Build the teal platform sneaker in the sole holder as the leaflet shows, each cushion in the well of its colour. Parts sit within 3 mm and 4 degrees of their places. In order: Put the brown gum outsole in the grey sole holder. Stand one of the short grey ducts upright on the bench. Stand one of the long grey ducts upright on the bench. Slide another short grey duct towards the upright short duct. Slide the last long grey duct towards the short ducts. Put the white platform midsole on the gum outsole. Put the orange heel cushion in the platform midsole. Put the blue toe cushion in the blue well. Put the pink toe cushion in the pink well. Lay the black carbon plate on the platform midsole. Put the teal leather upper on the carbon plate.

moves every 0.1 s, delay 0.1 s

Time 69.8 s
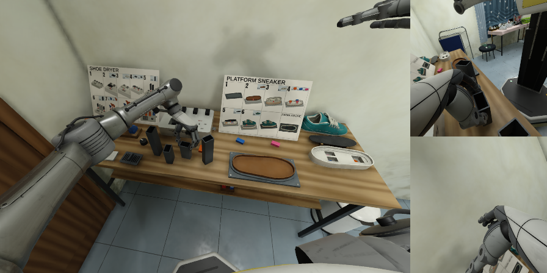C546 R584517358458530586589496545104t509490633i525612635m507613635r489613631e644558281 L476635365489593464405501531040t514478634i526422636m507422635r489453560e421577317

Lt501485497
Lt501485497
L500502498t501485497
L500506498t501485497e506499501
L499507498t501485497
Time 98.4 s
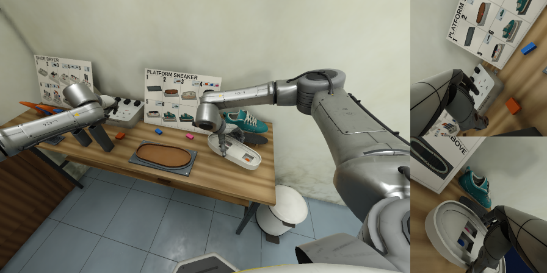C546 R526640368524593472568504573102t509489633i525610636m506605635r489604631e574557346 L382623399458590513470500405035t513485634i516414635m507453580r489456571e365566286

R484496499498519502500t499519504e474489505
R484496499499518502500t499519504e475490504
R484496499499518503500t499519504e478494503
R484496499499519503500t499519504e485501501
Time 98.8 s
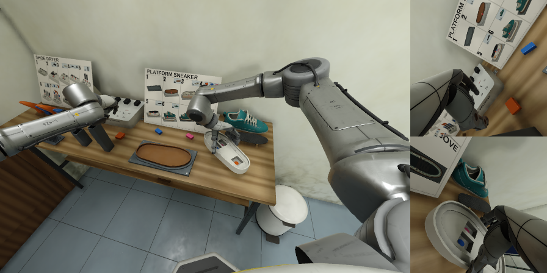C546 R518639367513593464586508551103t509489633i525610636m506605635r489604631e563551348 L382622399458590513470500405035t513485634i516414635m507453580r489456571e365565285

R484496499500519503500t498519504i500494502
R484496499500519503500t498519504
R484498497499518503500t498519503e486505501
R484497498500518503500t498519504i499492502m500494500e486499501
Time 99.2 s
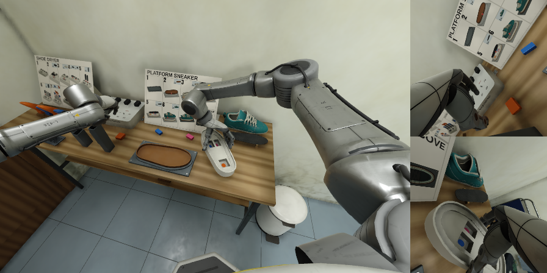C546 R510639367498593462596512524104t508488632i525611635m506605635r489604631e558554348 L382623399458590513470500405035t513485634i516414635m507453580r489456571e365566286

R484496498500518503500t498519504e488504501
R484496498500519503500t498519504
R485496498500519503500t498520504i500494502m500496500r500498500
R484497497501519503500t498521504
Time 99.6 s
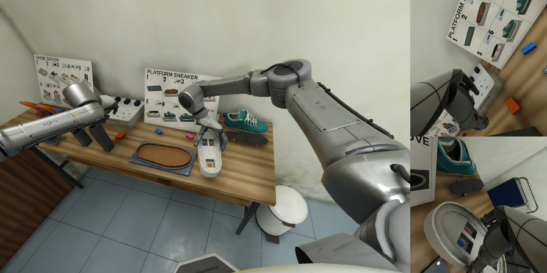C546 R502637366484592464599516497104t508487632i525610636m506603635r489603631e555554348 L382623399459590513470500405035t513485634i516414635m507453580r489456571e365566286

R484497497501519503500t498521504
R484496497501518503500t498519503m500494500r500496501
R484496497501518503500t498518503i499492502m500493500
R484497496501518502500t498517503
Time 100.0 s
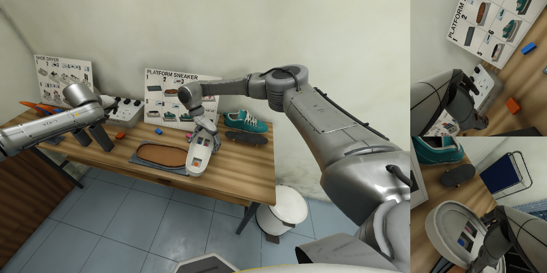C546 R493636366470592473592520467103t509490633i525611635m507605635r489604631e554557348 L382623399458590513470500405035t513485634i516414635m507453580r489456571e365566285

R484497497501519502500t498517503
R484496497501519503500t497517503r501496500
R483496497502519503500t497517503
R483497496502519502500t497517503
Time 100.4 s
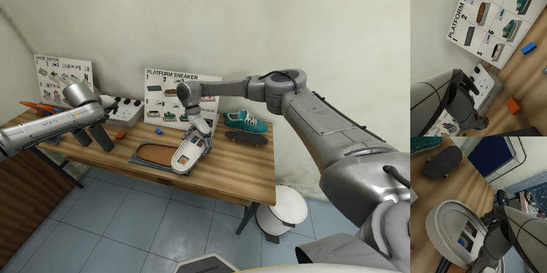C546 R486635365463591483580523445102t509490633i524610636m507605635r489604632e554559348 L382623399459590513470500405035t513485634i516414635m507453580r489456571e365566285

R483497496501518501500t497517503
R483497497500518501500t497517503
R483498497500519501500t497517503
R483498496499519500500t497517503i500494501e495511498
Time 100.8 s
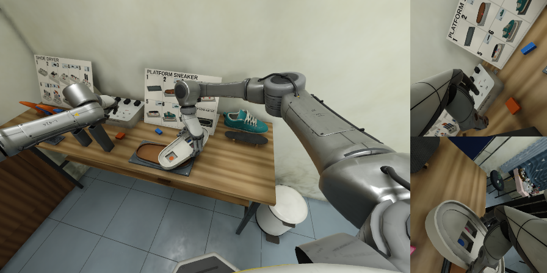C546 R478634365459591496562525425102t509489633i524610636m507605635r489604631e554561348 L382623399458590513470500405035t513485634i516414635m507453580r489456571e365566286

R482498496498518500500t497517503
R482499497498518500500t497517503
R482499498498519500500t497517503i500496501r500495501
R483499497497519500500t497517503
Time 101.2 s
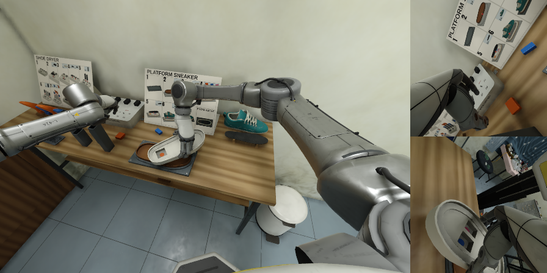C546 R469634364460591507535522409101t509490633i524608636m507605635r489604631e551565347 L382623399458590513470500405035t513485634i516414635m507453580r489456571e365566286

R483499497496518500500t497517503m499492500
R483500498495518500500t496517503r500496500
R483501498495518501500t496517503
R484501498495517501500t496517503i501496502
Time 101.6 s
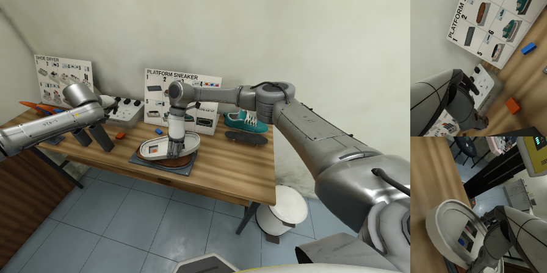C546 R461634364464592511509516402101t509490633i524609635m506605635r489604631e548568346 L382623399458590513470500405035t513485634i516414635m507453580r489456571e365566286

R485501498494517502500t496517503r500495501
R485501498493517502500t496517503
R487501498494515502500t496517503
R490501498495512502500t496517503m500493500r500497500
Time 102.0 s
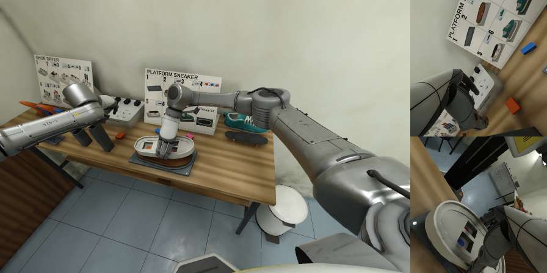C546 R455635364465593512486507401103t509489633i525611635m506605635r489604632e546572345 L382623399459590513470500405035t513485634i516414635m507453580r489456571e365566286

R493500498496509503500t496517503
R495500499497506502500t496517503
R498500499499503501500t496517503r500496501
R500499499500501501500t496517503i499494502
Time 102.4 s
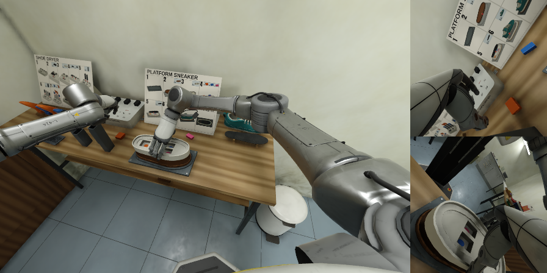C546 R451636363465593511472500404103t509489633i525611635m507605635r489604631e546575345 L382623399459590513470500405035t513485634i516414635m507453580r489456571e365566286

Rt496517503
Rt496517503r500497500
Rt496517503
Rt496518503
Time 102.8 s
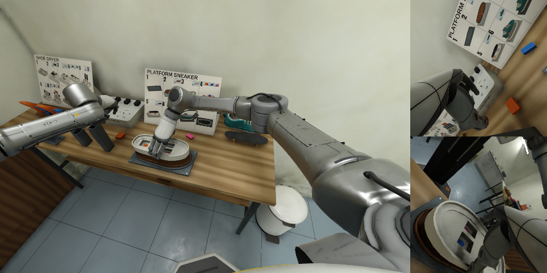C546 R451636363464593511471500404103t509489633i525611635m507604636r489604632e546575344 L382623399459590513470500405035t513485634i516414635m507453580r489456571e365566286

Rt496518503r500497500
Rt496518503
Rt496518503m500494500r500496500
Rt496518503
Rt496518503
Rt496518503r500497501
R502501498500500499500t496518503
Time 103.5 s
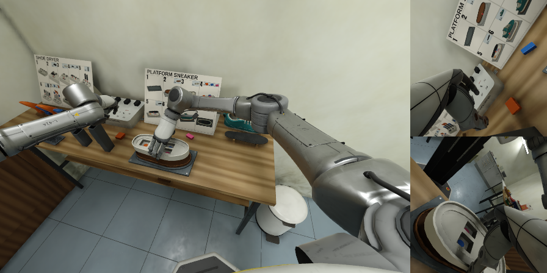C546 R451636363464593511471500404103t509488632i525611635m507604636r489603631e546575344 L382623399459590513470500405035t513485634i516414635m507453580r489456571e365566286

R503506497499500496500t496518503
R504510497498501494500t496518503
R503513498498501495500t495518503
R501512498499500497500t495518503
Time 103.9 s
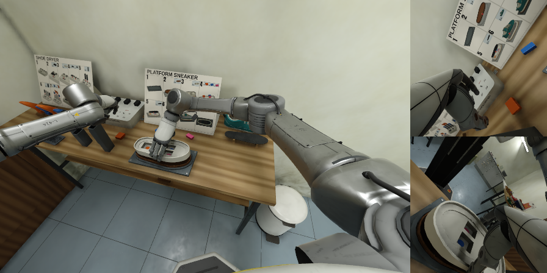C546 R452640363470595509470500405103t509488632i525611635m507604636r489603632e544575344 L382623399458590513470500405035t513485634i516414635m507453580r489456571e365566286

R498508499t495518503
R498504500501500500500t495518503
R499503500501500502500t495518503
R501503499501500503500t495518503
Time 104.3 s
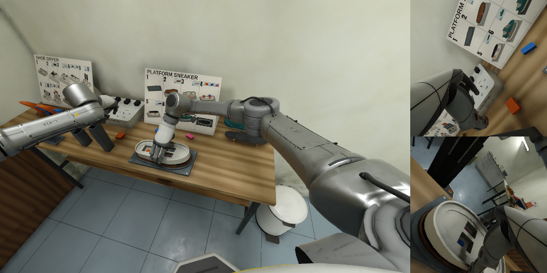C546 R451644363471595509470500404103t509488632i525611635m507604636r489603632e541577343 L382623399459590513470500405035t513485634i516414635m507453580r489456571e365566286

R502504499501500504500t495518503r501497500
R503505498501500504500t495518503
R504505497501500503500t495518503
R504503498t495518503
